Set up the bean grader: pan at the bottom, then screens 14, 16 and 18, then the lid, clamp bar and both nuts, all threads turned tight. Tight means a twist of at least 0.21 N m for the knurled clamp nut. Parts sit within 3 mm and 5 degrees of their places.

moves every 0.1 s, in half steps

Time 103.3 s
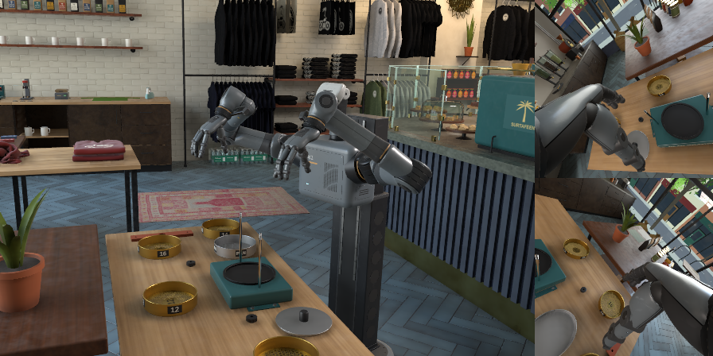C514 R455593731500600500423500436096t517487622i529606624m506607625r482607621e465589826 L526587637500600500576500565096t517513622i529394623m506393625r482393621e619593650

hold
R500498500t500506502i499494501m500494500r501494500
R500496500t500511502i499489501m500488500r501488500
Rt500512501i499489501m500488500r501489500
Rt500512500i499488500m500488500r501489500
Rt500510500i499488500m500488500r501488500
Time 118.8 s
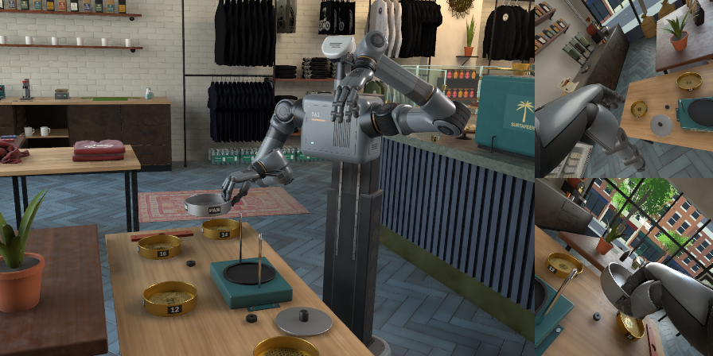C514 R476629695463592484417460460000t517542623i524557624m506553624r487557621e498626796 L562543626500600500558500582096t517513622i529394623m506393625r482393621e649549662

R497456402498486501500e481486408
R509464400498484501500
R526470401498482501500
R548482409498480501500
R565494420498478501500
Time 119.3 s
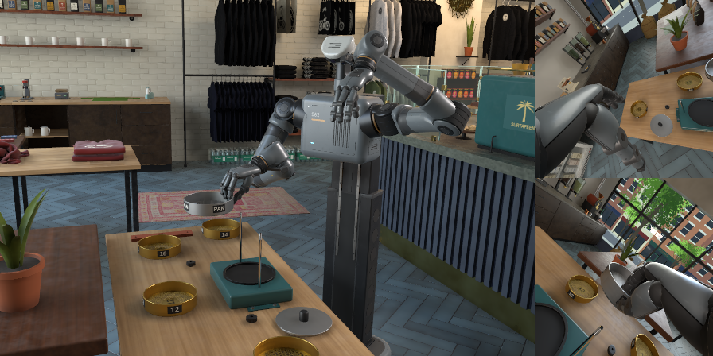C514 R480621669466592479424460448000t517542623i524557624m506553624r487557621e496622772 L562543626500600500558500582096t517513622i529394623m506393625r482393621e649549662

R580516439497478503500e515496466
R585540461496478501500e516504488
R578566483497478500500e515512514 L500498503
R564582498497478500500e512516532 L497498503
R549596508498480501500e507516542
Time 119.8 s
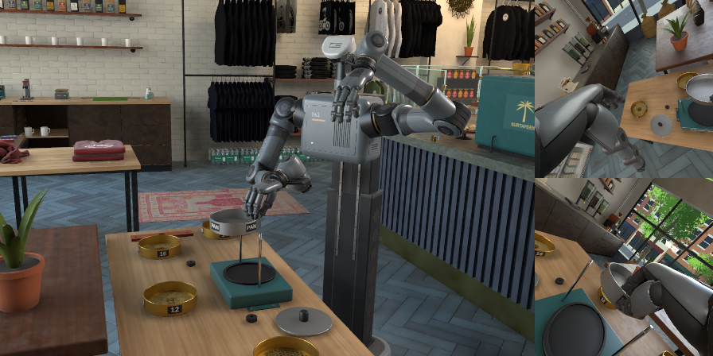C514 R499631658471591472435460436000t517542623i524557624m506553624r487557621e500623770 L562543626500600500558500582096t517513622i529394623m506393625r482393621e649549662

R537602513498482501500e503514543
R529598515500484500500e498512541
R522590513499486498500e497508534
R516574513497488500500t505532483i498477489 L503498500
R509558511498492501500
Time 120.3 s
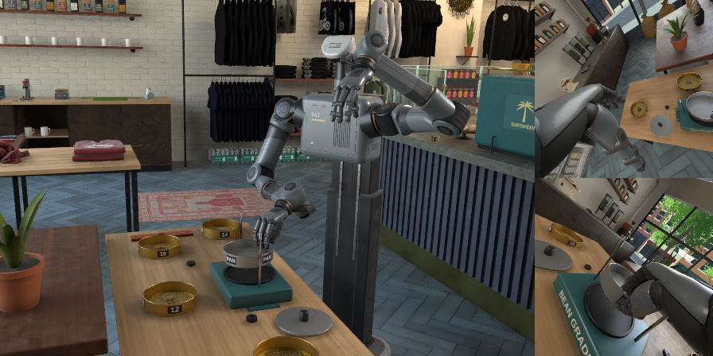C514 R508658662476591467446459426000t517542623i524557624m506553624r487557621e500626779 L562543626500600500558500582096t517513622i529394623m506393625r482393621e649549662

R504540507 L501500502
R500524503500498500500
R501510502
hold
hold
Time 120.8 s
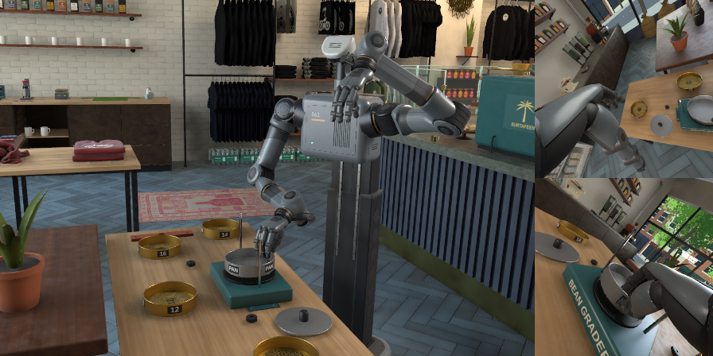C514 R509665662477592467448460425000t517542623i524557624m506553624r487557621e501627781 L562543626500600500558500582096t517513622i529394623m506393625r482393621e649549662

hold
hold
hold
R500496500
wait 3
R498502501
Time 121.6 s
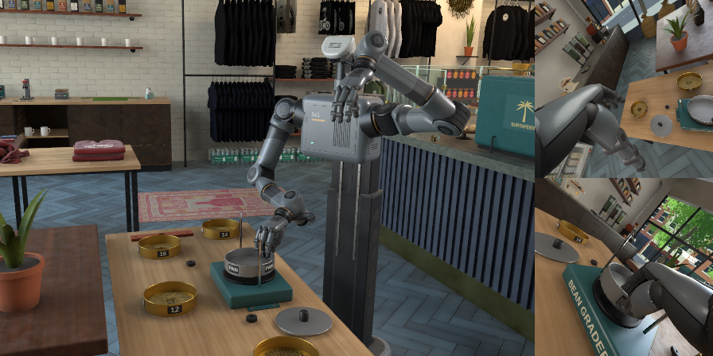C514 R509665662477592467448460425000t517542623i524557624m506553624r487557621e501627781 L562543626500600500558500582096t517513622i529394623m506393625r482393621e649549662

R498506501498500504500
R500510503t504531484
R501510502500500503500
R500512500
R500512500
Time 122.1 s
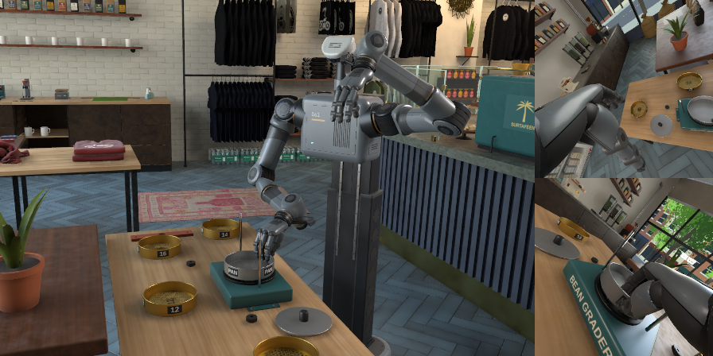C514 R508668663475591468448459425000t517542623i524557624m506553624r487557621e501627781 L562543626500600500558500582096t517513622i529394623m506393625r482393621e649549662

R501510502
R501508502498500501500
R500506500
R500504500
hold
hold
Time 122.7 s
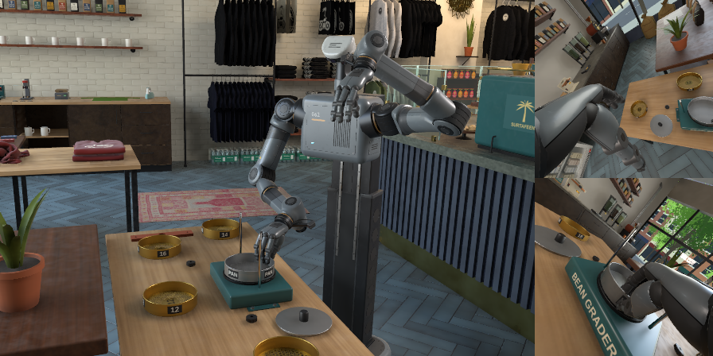C514 R509670663475591467448459425000t517542623i524557624m506553624r487557621e502627781 L562543626500600500558500582096t517513622i529394623m506393625r482393621e649549662

R498500501500500500500t502517493i499488495m500495497r500497499
R498498501t500499500i500499500m500499500r500500501
Ri500501500m500501500r500501500
Rt500499500i500502500m500502500r500502500
Rt500499500m500502500r500502499
Rt500498500i500502500m500503500r500503499
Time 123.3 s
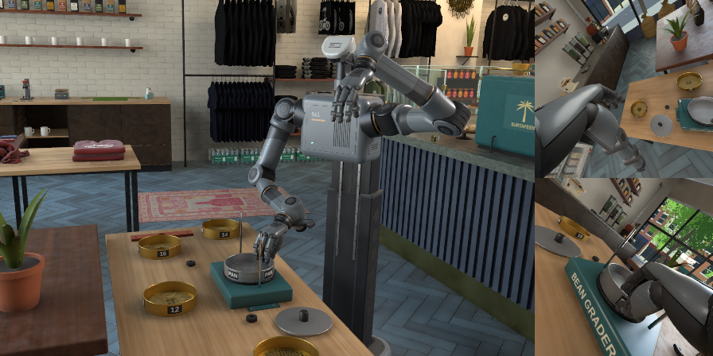C514 R508670663475591467448459425003t517539624i525560625m506555625r486559621e502627781 L562543626500600500558500582096t517513622i529394623m506393625r482393621e649549662

R500498500t500490500i501508500m500509500r499508500
R500494500t499484500i501513500m500513500r499510500
R500486500t499488500i501509500
R500478500i500502500r500503500
R501462502e489496499
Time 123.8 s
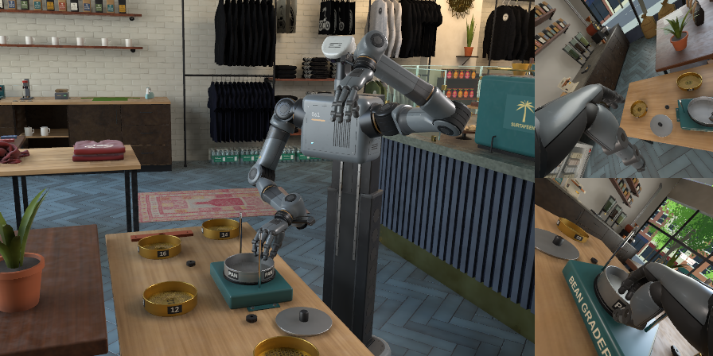C514 R508666663475591467448459425028t516525624i526570625m506569625r485569621e502627781 L562543626500600500558500582096t517513622i529394623m506393625r482393621e649549662

R501444504e486494499
R499432517500506500500
R495428534500512500500
R491446563500522500500
R486468588500530500500
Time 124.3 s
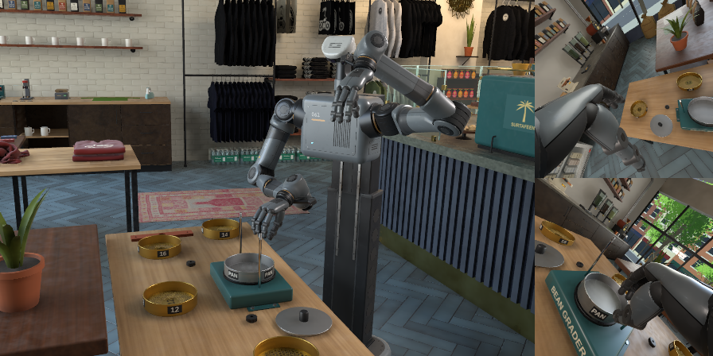C514 R507651670472591469442459430028t516524624i526569625m506569625r485569621e501627785 L562543626500600500558500582096t517513622i529394623m506393625r482393621e649549662

R481492601500534500500e514510562
R477506605502534499500e512506566
R473514603502534499500e516504571
R468518601500534500500e518500569
R466520601500534500500e513494570
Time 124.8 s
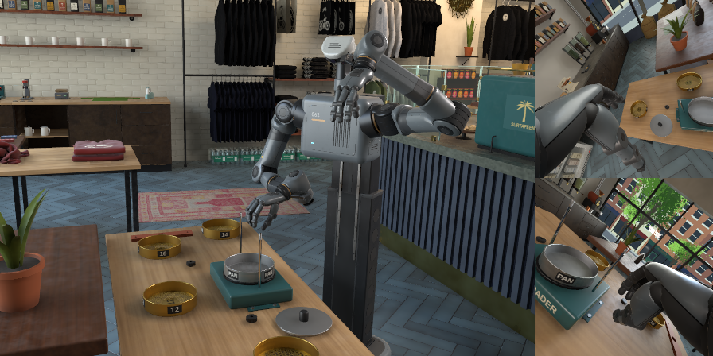C514 R500652700465591480422459453028t516524624i526569625m506569625r485569621e505629804 L562543626500600500558500582096t517513622i529394623m506393625r482393621e649549662

R463520601500534500500
R461522599501532502500
R461524599501530502500
R461526599500530500500e511478567
R464526597500530500500e510476563
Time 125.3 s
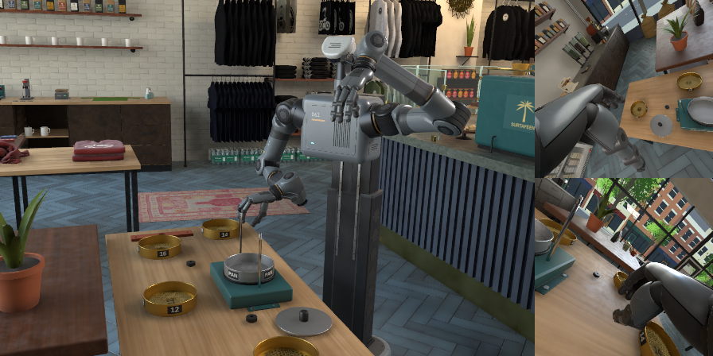C514 R490657727461591490411460477028t516524624i526569625m506569625r485569621e508624823 L562543626500600500558500582096t517513622i529394623m506393625r482393621e649549662

R466528598500532500500e513474560
R470530597500530500500
R473532597501530502500
R476532597501530502500
R479530592500528500500
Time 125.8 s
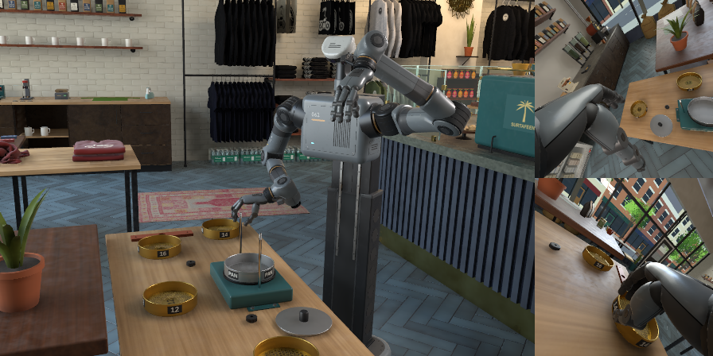C514 R482666754459591501409459503028t516524624i526569625m506569625r485569621e513616839 L562543626500600500558500582096t517513622i529394623m506393625r482393621e649549662

R484528582500524500500e514472538
R486524570500522500500e511478528
R489520554500518500500
R492514536501512502500
R496508522501506502500
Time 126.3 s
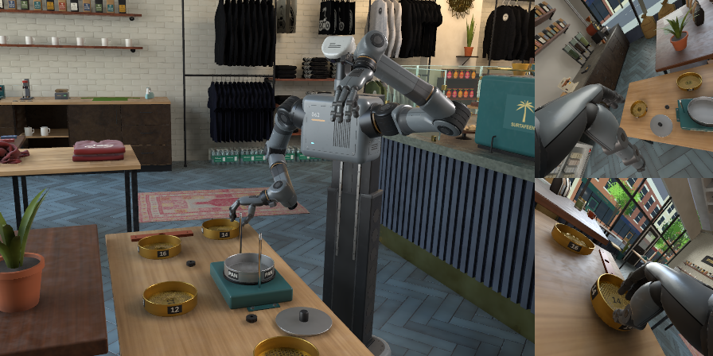C514 R479671769460591507410459517028t516524624i526569625m506569625r485569621e516611846 L562543626500600500558500582096t517513622i529394623m506393625r482393621e649549662

R499504511
hold
hold
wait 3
R502500499
hold
